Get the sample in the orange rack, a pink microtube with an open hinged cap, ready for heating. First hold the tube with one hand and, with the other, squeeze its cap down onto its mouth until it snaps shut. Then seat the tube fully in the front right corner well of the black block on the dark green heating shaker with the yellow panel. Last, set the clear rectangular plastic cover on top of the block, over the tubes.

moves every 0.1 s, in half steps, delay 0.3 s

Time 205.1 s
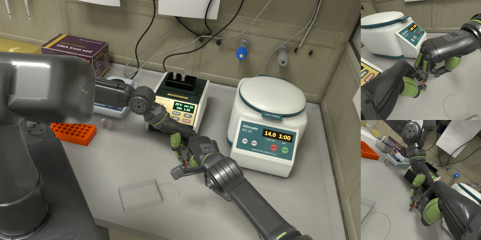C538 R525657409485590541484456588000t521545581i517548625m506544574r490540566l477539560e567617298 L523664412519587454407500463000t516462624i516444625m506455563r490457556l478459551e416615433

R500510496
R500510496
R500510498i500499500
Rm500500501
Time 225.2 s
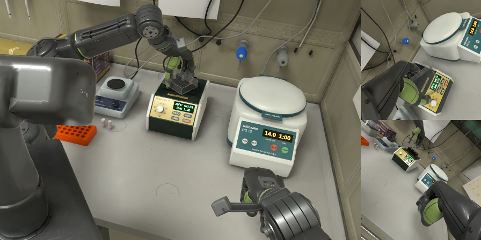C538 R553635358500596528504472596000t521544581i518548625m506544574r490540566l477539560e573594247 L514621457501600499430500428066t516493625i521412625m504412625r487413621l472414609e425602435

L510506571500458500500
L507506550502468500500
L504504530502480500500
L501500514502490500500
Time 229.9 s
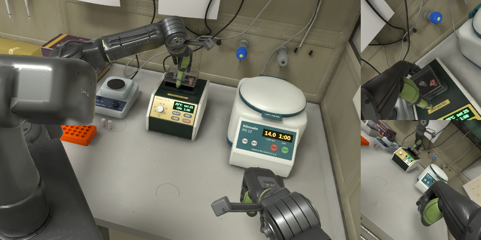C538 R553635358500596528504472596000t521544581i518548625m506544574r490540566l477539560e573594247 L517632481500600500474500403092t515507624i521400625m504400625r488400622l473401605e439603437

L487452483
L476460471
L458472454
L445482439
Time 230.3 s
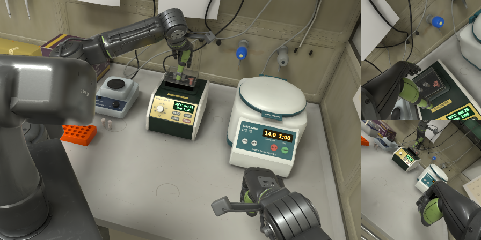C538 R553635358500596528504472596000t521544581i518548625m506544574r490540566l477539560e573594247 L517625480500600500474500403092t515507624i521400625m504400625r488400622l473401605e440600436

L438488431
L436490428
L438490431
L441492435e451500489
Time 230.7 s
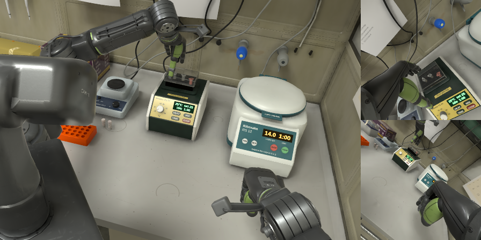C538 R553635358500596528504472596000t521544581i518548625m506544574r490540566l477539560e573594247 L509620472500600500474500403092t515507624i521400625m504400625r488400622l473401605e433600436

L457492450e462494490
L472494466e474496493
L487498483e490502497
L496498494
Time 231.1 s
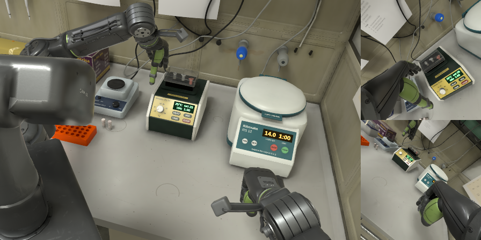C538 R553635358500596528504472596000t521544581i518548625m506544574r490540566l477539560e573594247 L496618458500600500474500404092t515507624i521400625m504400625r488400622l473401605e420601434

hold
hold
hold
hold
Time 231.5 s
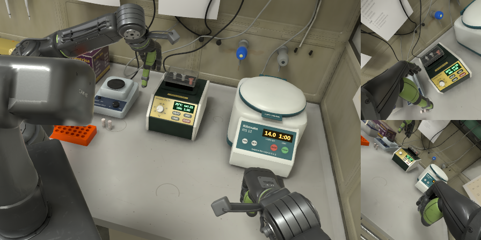C538 R553635358500596528504472596000t521544581i518548625m506544574r490540566l477539560e573594247 L493618454500600499474500404092t515507624i521400625m504400625r488400622l473401605e417601433

hold
hold
hold
hold
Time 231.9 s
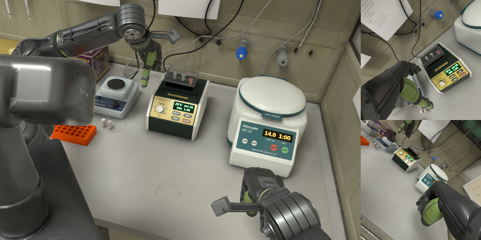C538 R553635358500596528504472596000t521544581i518548625m506544574r490540566l477539560e573594247 L493618454500600499474499404092t515507624i521400625m504400625r488400622l473401605e417601433

hold
hold
hold
hold
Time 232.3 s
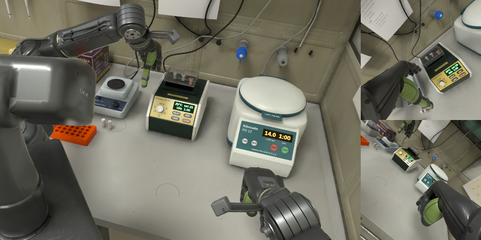C538 R553635358500596528504472596000t521544581i518548625m506544574r490540566l477539560e573594247 L493618454500600499474499404092t515507624i521400625m504400625r488400622l473401605e417601433

done
